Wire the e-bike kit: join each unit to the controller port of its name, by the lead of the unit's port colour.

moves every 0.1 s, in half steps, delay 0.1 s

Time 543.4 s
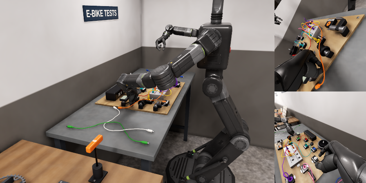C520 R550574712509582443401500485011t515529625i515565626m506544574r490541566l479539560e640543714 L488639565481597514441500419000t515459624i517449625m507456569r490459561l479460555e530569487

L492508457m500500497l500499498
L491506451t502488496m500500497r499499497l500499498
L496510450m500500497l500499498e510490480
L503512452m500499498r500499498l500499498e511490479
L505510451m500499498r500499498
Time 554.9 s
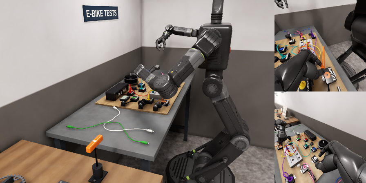C520 R550574712509582443401500485011t515529625i515565626m506544574r490541566l479539560e640544714 L539624583547586482463500407001t517464624i516442626m507455563r490457556l478458551e534585499

L501498498500500500500
hold
hold
L499498497
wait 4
L499498497t499491497
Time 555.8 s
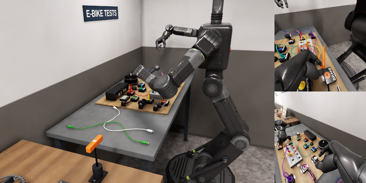C520 R550574712509582443401500485011t515529625i515565626m506544574r490541566l479539560e640544714 L539624584547586482463500407001t516465624i516442626m507455563r490457556l478458551e534585499

hold
hold
hold
hold
hold
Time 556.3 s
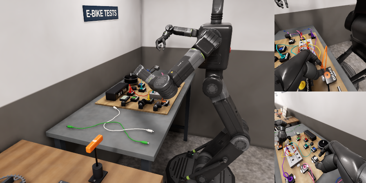C520 R550574712509582443401500485011t515529625i515565626m506544574r490541566l479539560e640544714 L539624583547586482463500407001t515465624i516442626m507455563r490457556l478458551e534585499

L502496497500506500500
L504492498500514500500
L507488500502524501500
L509486501501530503500
L510486499501536503500
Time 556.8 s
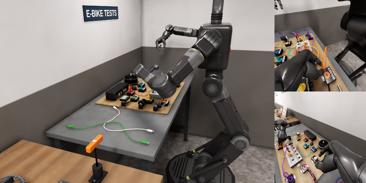C520 R550574712509582443401500485011t515529625i515565626m506544574r490541566l479539560e640544714 L540623583543587476451500413001t514465624i516442626m507455563r490457556l478458551e532585503

L510486499500540500500
L510488499500542500500
L512490500502542501500
L513494499502542501500
L513496499502542501500
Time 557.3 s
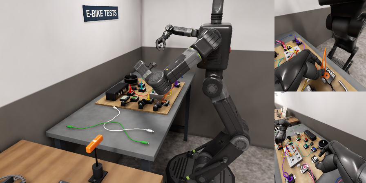C520 R550574712509582443401500485011t515529625i515565626m506544574r490541566l479539560e640544714 L542620583532587464425500434001t514465624i516442626m507455563r490457556l478458551e528584514

L513500499502542501500e480482542
L513504499502542501500e471468538
L512508496500542500500e472464537
L511510498500540500500e477470540
L511510498502538501500e481472537
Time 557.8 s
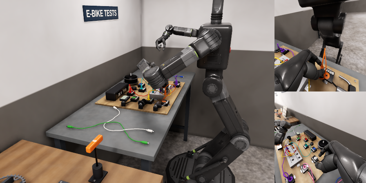C520 R550574712509582443401500485011t515529625i515565626m506544574r490541566l479539560e640543714 L544622583517588455407500464001t514465624i516442626m507455563r490457556l478458551e522578523

L511510498502534501500e481474533
L509508497502526501500t502491498e485478526
L507506497500518500500e491484521
L504504498500510500500
hold
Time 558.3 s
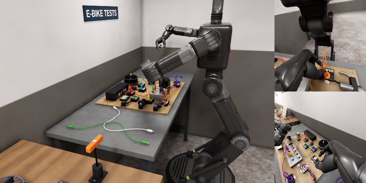C520 R550574712509582443401500485011t515529625i515565626m506544574r490541566l479539560e640543714 L545624583508588453401500484001t515465625i516442626m507455563r490457556l478458551e519574529

hold
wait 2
L499504497496500502500
L499512497490500505500
L498518496484500506500e498498525
L496518495485500505500e496492524
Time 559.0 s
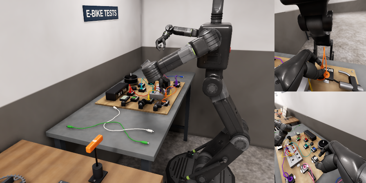C520 R550574712509582443401500485011t515529625i515565626m506544574r490541566l479539560e640543714 L545626583506586449401497485001t515465625i516442626m507455563r490457556l478458551e520574532

L490512489491500503500e492486512
L488506485496500502500e492484502
L488502482
L490500486
L494498491
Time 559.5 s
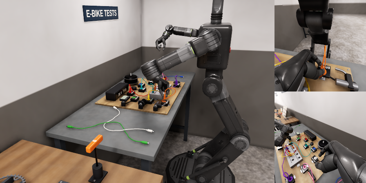C520 R550574712509582443401500485011t515529625i515565626m506544574r490541566l479539560e640543714 L543628580504583444401494485001t515465625i516442626m507455563r490457556l478458551e518571532

hold
hold
hold
hold
L501500498497500501500t502487496i502514495r500500501
Lt502485495i502515494
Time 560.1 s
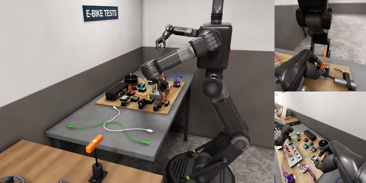C520 R550574712509582443401500485011t515529625i515565626m506544574r490541566l479539560e640543714 L542628579504583444401494485001t515465625i516442626m507455563r490457556l478458551e518571532

L501502498t502484495i502516494r500499500
L501506498
L502508497
L502510497
L499508497
